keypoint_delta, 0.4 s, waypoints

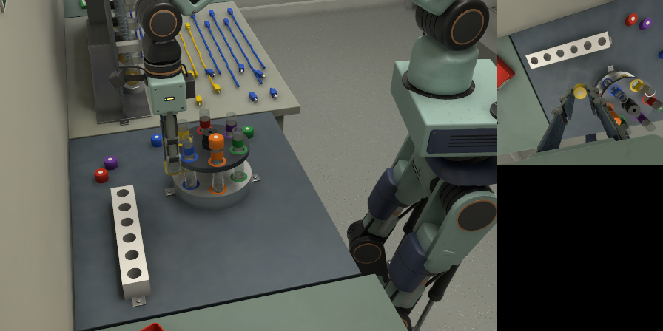R -149 668 931, 0 100 -1, -26 1 97, 29. Camera 853, 0 59 80, 100 1 0

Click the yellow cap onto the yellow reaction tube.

R502468616494500529509499472
